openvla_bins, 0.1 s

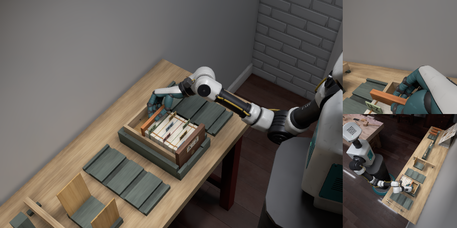R -62 7 1449, -42 89 18, -85 -45 27, 7, tips 15 33 124, 21 56 126, 4 54 125, -13 52 122, -27 51 109. Base. Camera 2123, -6 -63 -78

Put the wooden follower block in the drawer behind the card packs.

128 128 128 128 128 128 0 128 128 128 128 128 128 128 128 128 128 128 128 128 128 128 128 128 128
